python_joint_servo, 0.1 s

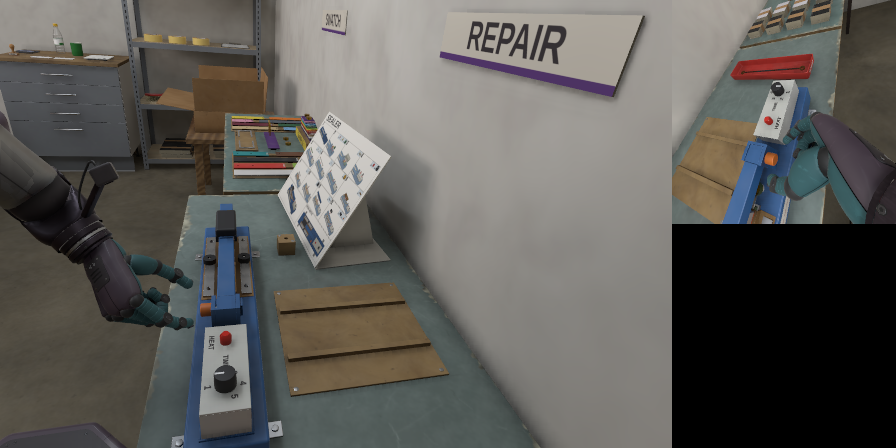R joints 62 74 35 137 9 -72 42, 424 -116 126, 76 26 -59, 6 -94 -34, 32, tips 15 16 124, 15 82 126, 6 43 74, -10 41 65, -22 40 59. Torso joints 823. Base. Camera 497 -621 511, 25 86 -45, 97 -24 8
arm.servo_j([1.078, 1.299, 0.618, 2.394, 0.154, -1.256, 0.732])
arm.gripper.move(0.032)
arm.move_thumb(0.015, 0.016, 0.124)
arm.move_index(0.015, 0.082, 0.126)
arm.move_middle(0.006, 0.043, 0.074)
arm.move_ring(-0.010, 0.041, 0.065)
arm.move_little(-0.022, 0.040, 0.059)
torso.move(0.823)
base.move(0.000, 0.000, 0.000)

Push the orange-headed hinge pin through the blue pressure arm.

arm.servo_j([1.141, 1.102, 0.737, 2.508, 0.283, -1.182, 0.712])
arm.gripper.move(0.030)
arm.move_thumb(0.016, 0.016, 0.124)
arm.move_index(0.015, 0.077, 0.125)
arm.move_middle(0.007, 0.043, 0.074)
arm.move_ring(-0.010, 0.040, 0.066)
arm.move_little(-0.021, 0.039, 0.060)
base.move(0.000, 0.000, 0.001)
